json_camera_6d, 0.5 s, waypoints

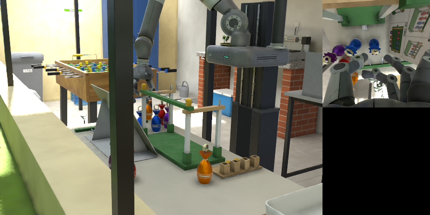R -107 -44 1780, -8 98 20, -92 0 -39, 45, tips 0 -35 175, 30 126 156, 0 33 178, -30 -26 142. Base. Camera 551, 1 -97 -23
{"arm": {"position": [-0.107, -0.044, 1.780], "rotation": [0.377, 0.216, -0.901, -0.923, 0.004, -0.385], "gripper": 0.045, "thumb": [0.000, -0.035, 0.175], "index": [0.030, 0.126, 0.156], "middle": [0.000, 0.033, 0.178], "ring": [-0.030, -0.026, 0.142]}, "base": [0.000, 0.000, 0.000]}

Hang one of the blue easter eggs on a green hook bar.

{"arm": {"position": [-0.107, -0.004, 1.789], "rotation": [0.383, 0.205, -0.901, -0.921, 0.007, -0.390], "gripper": 0.045, "thumb": [0.000, -0.035, 0.175], "index": [0.030, 0.128, 0.153], "middle": [0.000, 0.033, 0.177], "ring": [-0.030, -0.026, 0.132]}, "base": [0.000, 0.000, 0.000]}
